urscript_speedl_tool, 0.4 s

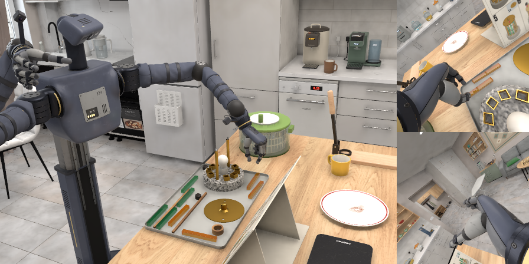R -369 219 960, 92 13 -37, -37 -5 -93, 96, tips 15 -12 123, 21 106 124, 4 106 125, -13 107 122, -28 104 102. L 184 768 1462, -7 99 -11, -82 1 57, 13, tips 15 -25 124, 16 -62 125, 6 -44 74, -10 -41 66, -21 -39 59. Camera 866, -2 40 92, 100 6 0

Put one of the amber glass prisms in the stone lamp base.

speedl(in_tool([0.000, 0.000, 0.000, 0.00, 0.00, 0.00]), a=5) # right
rq_move(0) # right
set_thumb([0.000, 0.000, 0.000]) # right
set_index([0.000, 0.000, 0.000]) # right
set_middle([0.000, 0.000, 0.000]) # right
set_ring([0.000, 0.000, 0.000]) # right
set_little([0.000, 0.000, 0.000]) # right
speedl(in_tool([-0.087, 0.012, 0.060, 0.01, 0.14, -0.22]), a=5) # left
rq_move(228) # left
set_thumb([0.000, -0.003, -0.001]) # left
set_index([0.001, 0.000, -0.001]) # left
set_middle([0.001, 0.000, 0.001]) # left
set_ring([0.000, 0.000, 0.002]) # left
set_little([0.000, 0.001, 0.001]) # left
